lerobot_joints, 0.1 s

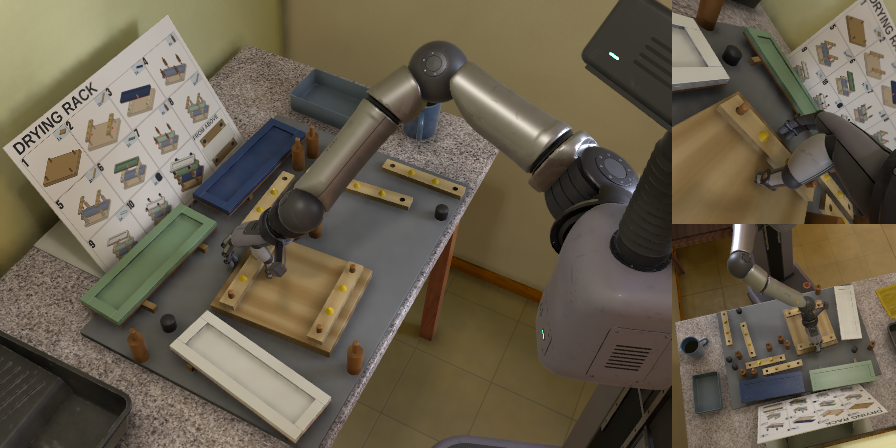R joints 110 39 40 96 -124 -45 95, 578 -185 44, 0 0 -100, 96 -28 0, 60, tips 13 3 104, 20 75 105, 5 75 105, -8 34 55. Torso joints 719. Base. Camera 345 574 1055, 7 -65 -75, -99 -12 1
{"j1.pos": 110.3, "j2.pos": 38.7, "j3.pos": 40.2, "j4.pos": 96.1, "j5.pos": -123.7, "j6.pos": -44.9, "j7.pos": 95.2, "grip.pos": 74, "thumb_x.pos": 12.9, "thumb_y.pos": 2.7, "thumb_z.pos": 104.4, "index_x.pos": 19.9, "index_y.pos": 75.1, "index_z.pos": 105.3, "middle_x.pos": 5.2, "middle_y.pos": 75.3, "middle_z.pos": 105.3, "ring_x.pos": -8.4, "ring_y.pos": 33.7, "ring_z.pos": 54.8, "t1.pos": 718.9, "forward.pos": 0.0, "left.pos": 0.0, "turn_left.pos": 0.0}

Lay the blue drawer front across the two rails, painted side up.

{"j1.pos": 110.7, "j2.pos": 38.8, "j3.pos": 40.2, "j4.pos": 96.4, "j5.pos": -123.5, "j6.pos": -45.0, "j7.pos": 95.1, "grip.pos": 75, "thumb_x.pos": 13.0, "thumb_y.pos": 2.2, "thumb_z.pos": 104.3, "index_x.pos": 19.9, "index_y.pos": 75.3, "index_z.pos": 105.2, "middle_x.pos": 5.1, "middle_y.pos": 75.2, "middle_z.pos": 105.2, "ring_x.pos": -8.4, "ring_y.pos": 33.5, "ring_z.pos": 54.4, "t1.pos": 718.9, "forward.pos": 0.0, "left.pos": 0.0, "turn_left.pos": 0.0}
